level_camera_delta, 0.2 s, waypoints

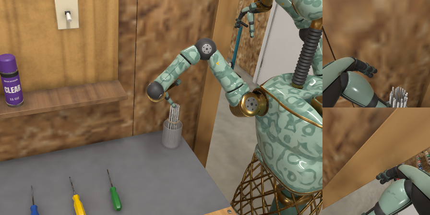R 350 450 1229, 0 100 0, -38 0 93, 81, tips 13 -10 103, 18 89 104, 3 90 105. L 74 704 1106, 55 76 35, 53 0 -85, 80, tips 13 7 104, 18 -86 105, 3 -86 105. Camera 941, 4 56 83, 100 -7 0

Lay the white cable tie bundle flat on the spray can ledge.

R499500500 L503508502500500500485t500490500i500510500m500510500
